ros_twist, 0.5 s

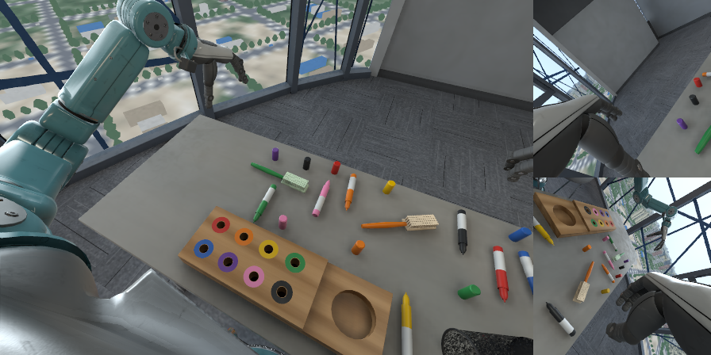R 629 -210 216, 36 1 -93, -13 99 -3, 33, tips 15 23 124, 21 71 126, 4 71 125. L 560 410 220, 14 -3 -99, -98 17 -14, 96, tips 15 12 123, 21 -106 124, 4 -106 125. Base. Head 32 51. Camera 161 41 537, 53 34 -77, 54 -84 0

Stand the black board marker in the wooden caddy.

right_twist: {linear: {x: -0.021, y: -0.012, z: 0.002}, angular: {x: 0.03, y: 0.18, z: -0.03}}
right_gripper: {position: 0.033}
right_thumb: {thumb_x: 0.000, thumb_y: 0.000, thumb_z: 0.000}
right_index: {index_x: 0.000, index_y: 0.000, index_z: 0.000}
right_middle: {middle_x: 0.000, middle_y: 0.000, middle_z: 0.000}
left_twist: {linear: {x: 0.000, y: 0.000, z: 0.000}, angular: {x: 0.00, y: 0.00, z: 0.00}}
left_gripper: {position: 0.096}
left_thumb: {thumb_x: 0.000, thumb_y: 0.000, thumb_z: 0.000}
left_index: {index_x: 0.000, index_y: 0.000, index_z: 0.000}
left_middle: {middle_x: 0.000, middle_y: 0.000, middle_z: 0.000}
cmd_vel: {linear: {x: 0.000, y: 0.000}, angular: {z: 0.000}}
head: {pan: 0.00, tilt: 0.00}
